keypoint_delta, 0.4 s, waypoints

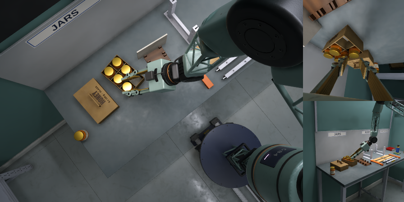R -106 980 172, -74 67 -6, 8 0 -100, 50. Camera 1104, 0 99 10, 100 0 0

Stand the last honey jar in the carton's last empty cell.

R400481392498499511501498487
